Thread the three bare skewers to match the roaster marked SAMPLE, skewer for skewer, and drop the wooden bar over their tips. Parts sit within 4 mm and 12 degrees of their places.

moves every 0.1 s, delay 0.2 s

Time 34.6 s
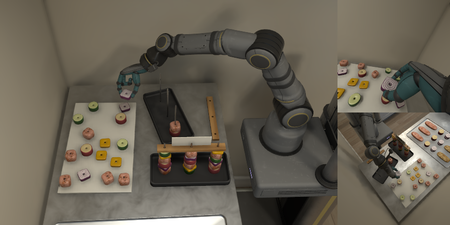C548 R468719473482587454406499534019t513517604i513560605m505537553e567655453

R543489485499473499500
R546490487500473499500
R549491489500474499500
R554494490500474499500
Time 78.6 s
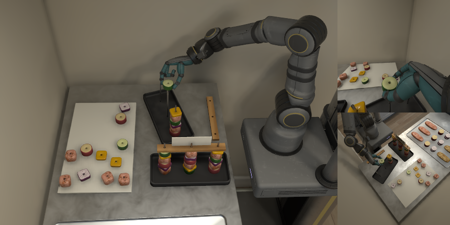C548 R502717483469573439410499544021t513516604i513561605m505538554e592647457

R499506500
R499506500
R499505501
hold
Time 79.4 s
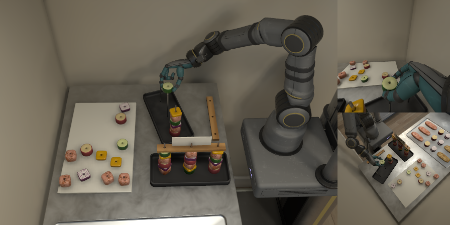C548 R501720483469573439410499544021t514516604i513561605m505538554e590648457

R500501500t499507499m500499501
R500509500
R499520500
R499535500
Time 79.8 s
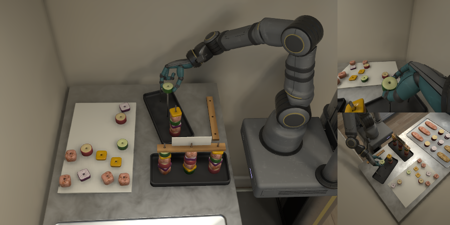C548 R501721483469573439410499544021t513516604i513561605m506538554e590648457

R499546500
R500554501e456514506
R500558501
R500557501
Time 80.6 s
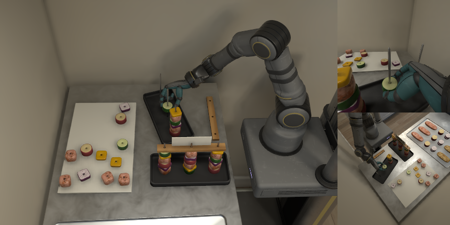C548 R501747483470573439410500544021t512516604i513561606m506537555e569655461

Rm500499500
hold
Rt500506499m500500501
hold
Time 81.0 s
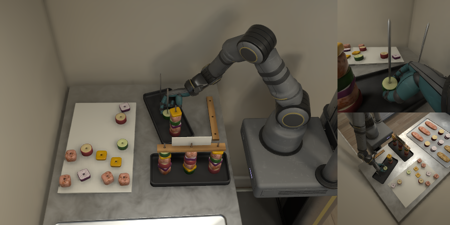C548 R501755483469573439410499544021t513516604i513561606m506538553e563659463

hold
R500501500t500503500i500497500
Rt500501500i500501500
Rt500499500m500499500
Rt500498500i500501500
Rt500498500i500502500
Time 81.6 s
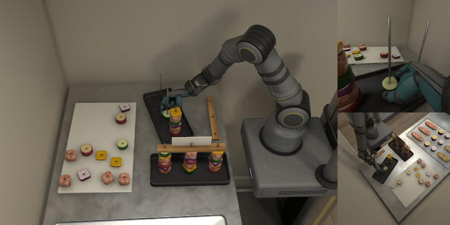C548 R501756482469573439410499544023t513515604i513563606m506537554e563659463

R500498501t500497500i500503500
R500487501t500493500i500508500m500500503
R499472501500499499500t500495500i500506500m500500505
R499454500501497499500m500500505
R500440500502494499500m500500505
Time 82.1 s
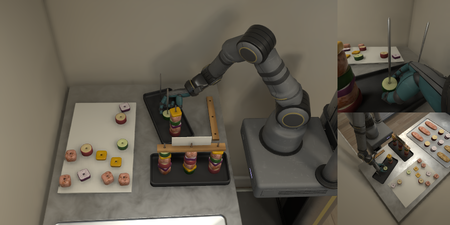C548 R502755483469573439410499544028t513511604i513567606m506537555e563659463

R502430501503491499500
R502427500504489499500
R498434492505488499500
R490447480505487499500
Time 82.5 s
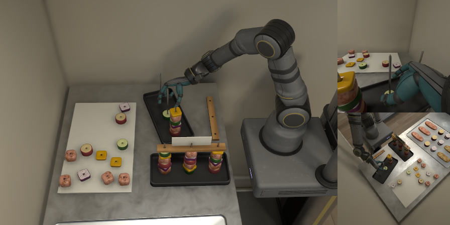C548 R502739482473574439408499540033t513508604i513570606m506536561e575652460

R477472467506487499500m500500501
R465496456506486499500
R455514449506486499500
R451522446505486499500
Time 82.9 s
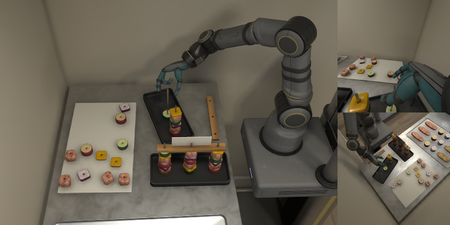C548 R500721478482578440404498527033t513508604i513570606m506536562e586648457

R449524446505486499500
R449525446505486499500
R449527447505487499500
R450528448505488500500
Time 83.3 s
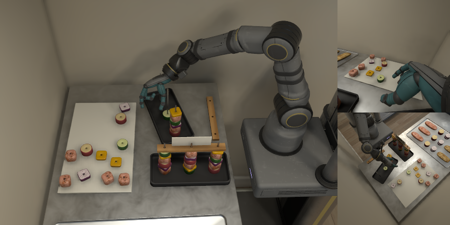C548 R486726462492582443401499512033t513508604i513570606m506536563e575651455

R451530450504489500500
R455532454504490500500e458533483
R463532462
R473530472502496500500
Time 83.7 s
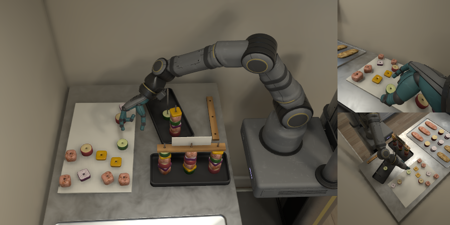C548 R470734446501585448400500497033t513508604i513570606m506536563e561659451

R484521484
hold
R497505498500500501500
hold
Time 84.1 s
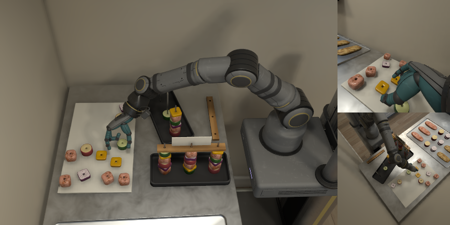C548 R460744435505587450400501491033t513508604i513570606m506536563e551668447

hold
hold
hold
R498504495t500501500i500501500
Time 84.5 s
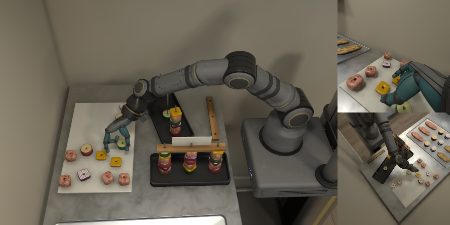C548 R460745435505587450400500491033t513508604i513570606m506536563e550669447

R496510490t500506500i500497500m500500499
R495518486t500502500i500500499m499500500
R496524488t500503500i500499500
R497523492t500499500
R499520496i500499500
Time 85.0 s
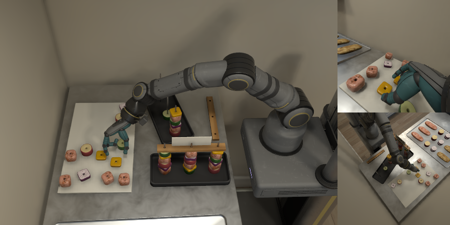C548 R459748432505587450400500491029t513511604i513569606m505536562e549670446

R499513499m501500500
hold
hold
R500500500
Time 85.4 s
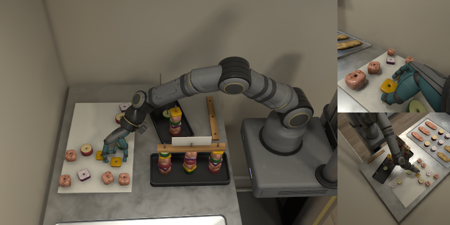C548 R458754430505587450400500491029t513511604i513569605m505536562e547673446

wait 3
Rt500503500i500497500
R500500500t500505500i500495500
Ri500495500
Rt500504500i500495500
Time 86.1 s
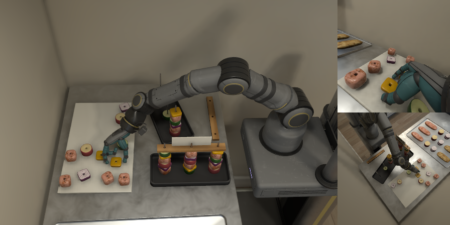C548 R458755430505587450400500491029t513511604i513568605m506536563e547674446

R500500501t500504500i500495500
R500500501t500504500i500495500
Rt500502500i500497500
R500498501t500507499i501493499m500500498
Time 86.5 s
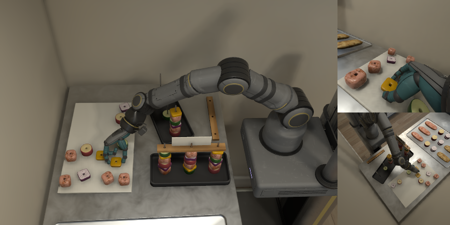C548 R458755430505587450400500491021t513516605i513562606m506536562e547674446

R501488502t501512497i502488497m500500497
R504475506t501513497i502487497
R514463517500501500500t501515497i501486497m500500497
R525458530m500500497
R534457542500503500500
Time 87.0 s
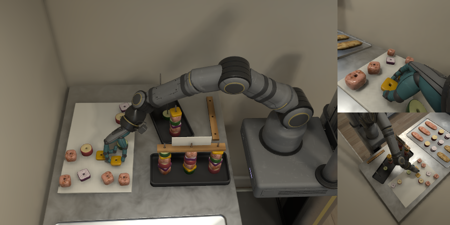C548 R458752430505587450400500491019t513517604i513560605m506536560e548672446

R539457547m500500497
R542459550500503499500
R543459551499503499500
R543461552500504499500t501513497i502486496m500500498
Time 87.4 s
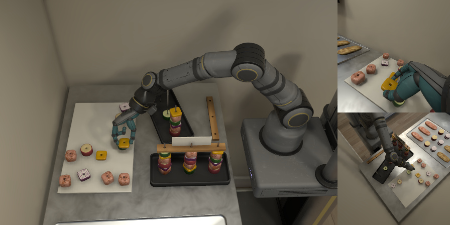C548 R467739441503587450400500493018t513518604i512560605m506537557e557662449

R543462553500504499500
R544464553500504499500
R544466554m500501499
R545469554500503500500
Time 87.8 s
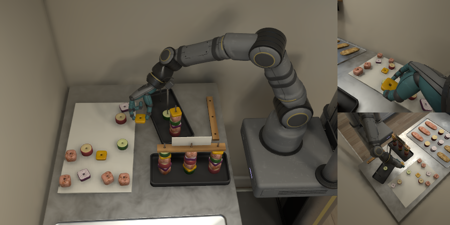C548 R480727457501587450400500497018t513518604i512560605m506537554e569654453

R543475552
R537487545500502499500
R528498535
R517504522
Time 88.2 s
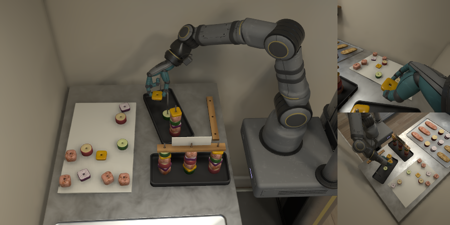C548 R494717473499587450400499501018t513518604i512560605m506538553e580650457

hold
R503502504500500500500
hold
hold
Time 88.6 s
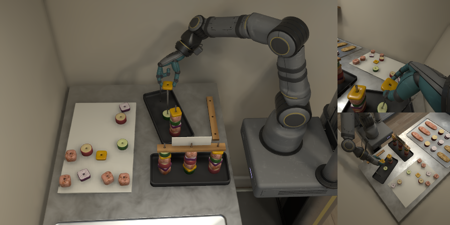C548 R501716482499587450400500502018t513518604i512560605m506538553e581649458

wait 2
R499501500
R499503500
R499505499
R499506500
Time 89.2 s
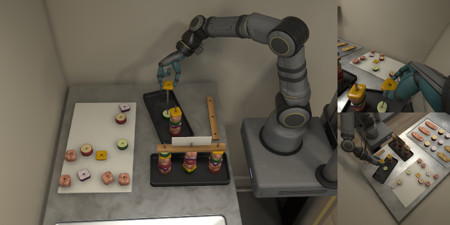C548 R501717483499587450400500502018t513518604i512560605m506538553e581649458

R499506500
R499506500
R500506500
R500505500
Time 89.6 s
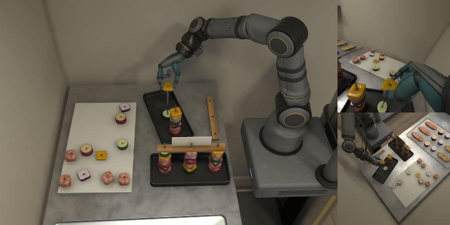C548 R501718482499587450400500502018t513518604i512560605m506538553e581650459

R500504500
hold
hold
hold
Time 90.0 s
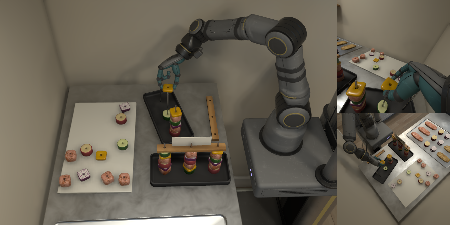C548 R501720482499587450400500502018t513518604i512560605m506538553e580650459

hold
R500512500
R500525500
R500543500e477509502
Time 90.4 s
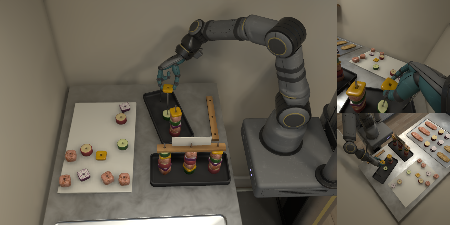C548 R501720482499587450400500502018t513518604i512560605m506538553e580650459

R499554501
R500561501
R500560501t500514497
R500551500
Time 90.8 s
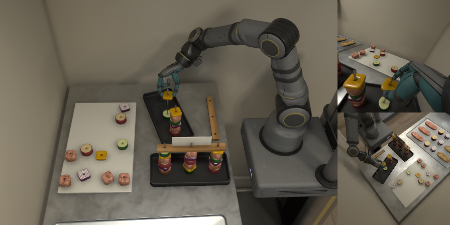C548 R501731482499586450400500502018t513518604i512560605m506538553e574652459

R500539500
R500524500
hold
hold
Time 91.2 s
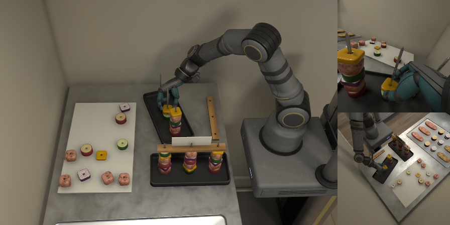C548 R501748482499586450400500502018t512518604i512560605m506538553e565657462

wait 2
R500500500t500510498i501490498
R500501500t500504500i500497500
Rt500499500i500501500
Rt500499500i500501500
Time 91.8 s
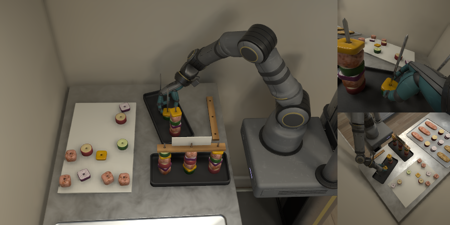C548 R501751482499587450400500502018t512518604i512560605m506538553e563659463

Rt500498500i500501500
R500498500t500498500i500502500
R500487501500501500500t500495500i500505500m500500501
R501472501500503500500t501494500i501507500m500499505
R502454504500509500500m500499506
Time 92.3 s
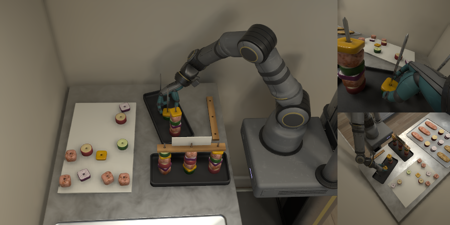C548 R501751482499587450400500502023t512515605i512563605m506538553e563659463

R505441506500515500500i500503500m500499506
R506433508500521500500t500499500m500500504
R507432506500524500500m500500503
R501440494500525500500
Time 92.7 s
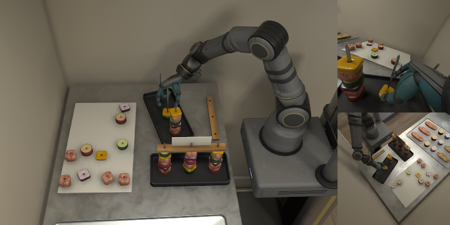C548 R502740483495587450400500510031t513509605i513569605m506536559e572653460

R494452480499526500500
R485473465499526500500
R480490456500526500500
R479502455500524500500
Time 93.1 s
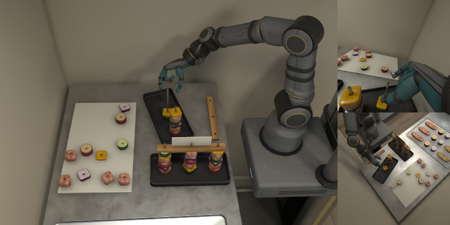C548 R502721482483587453406501535031t513509605i512570605m506536562e593647456

R480507458500522501500
R482508462500519501500
R483509464500517501500
R485509466500516501500
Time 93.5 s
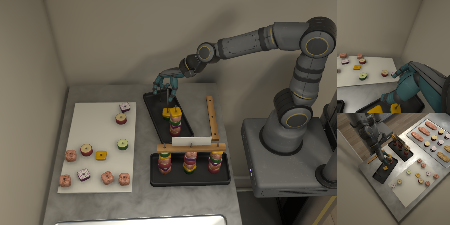C548 R496719469472587460419501559031t513509605i512570605m506536562e600647454

R486509467499516501500
R485510463499517500500
R483509458500520500500
R480507453500523501500
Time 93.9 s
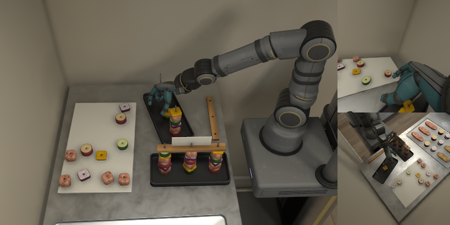C548 R491722459465587466431501573031t513509605i512570605m506536562e597647450

R478503449501525503500e454509518
R478503445500526503500
R479504441500526503500
R479509440500527502500
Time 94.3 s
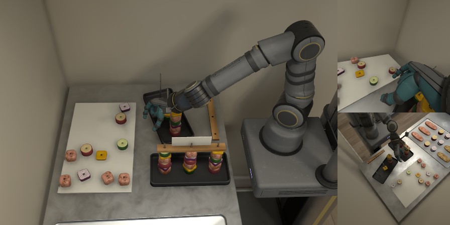C548 R486725445459588475450501586031t513509605i512570605m506536562e587648452

R479517439500527501500
R480528442501526500500
R481539447501525500500
R484545457501521500500
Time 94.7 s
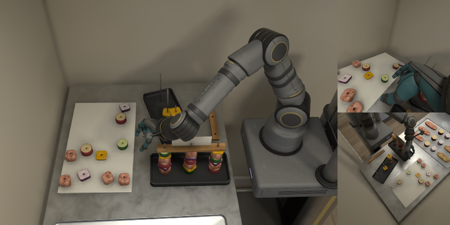C548 R479727426452587487476501597031t513509605i512570605m506536562e565656453

R487543468501516500500
R492534480501510501500
R496520490500506501500
hold
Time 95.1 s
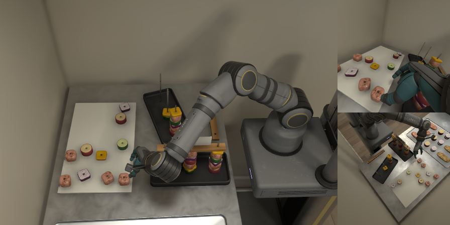C548 R473740412451587500500500600031t513509605i512570605m506536562e548673440

hold
hold
hold
hold
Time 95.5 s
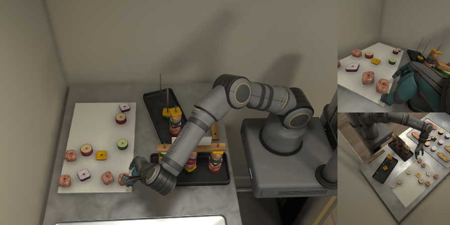C548 R472745409450586503506500600031t513509605i512570605m506536562e545679436

hold
R492507505t500503500i500497500
R485516508t500507500i501493500m500500499e491515502
R483523509t500503500i500498500m499500500
R488524507t500499500i500501500
R494518504i500503500m500500501
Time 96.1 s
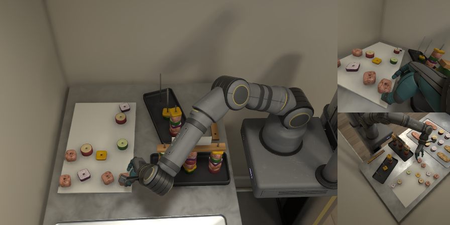C548 R469748410450587503506500600026t513513605i513565605m506536562e544680436

hold
hold
hold
hold
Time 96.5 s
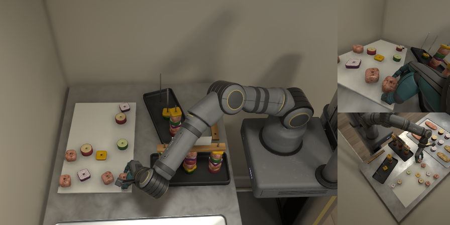C548 R467753411450587503506500600029t513511605i513568605m505536562e542685436

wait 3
R500499501
hold
hold
Rt500506500i500495500
R500500501
Ri500495500
Rt500505500i500495500
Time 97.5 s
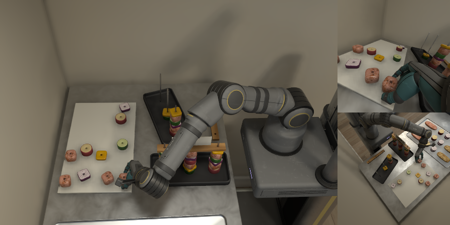C548 R467753411450587503506500600025t513513605i513565605m505536562e542685436

Rt500504500i500495500
R500500501t500500499i500499500
Rt500505499i500495499m500500499
R500498501t501510498i501490498m500500497
R500488501t501514497i502486497
R501474501m500500497
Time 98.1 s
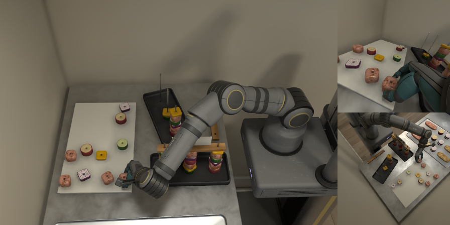C548 R467753411450586503506500600019t513517604i513561605m505536562e542685436

R503457504t501514497i502486497m500500497
R507445508500499500500
R514440516500496500500m500500497e522460522
R522440524500492499500
